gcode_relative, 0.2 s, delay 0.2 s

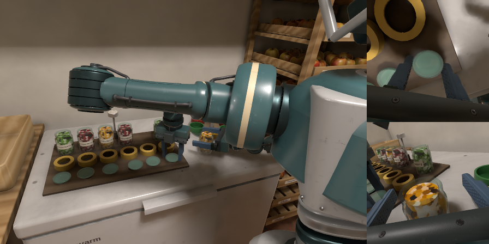R 342 368 58, 8 99 -11, 100 -8 0, 110. L 212 439 33, 1 0 -100, 0 -100 0, 49. Base. Camera -413 219 506, 85 25 -45, 31 -95 5

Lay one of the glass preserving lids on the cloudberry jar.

T2 G91 G1 X0.0 Y0.1 Z9.9 A0.0 B0.0 C0.0 S39.0
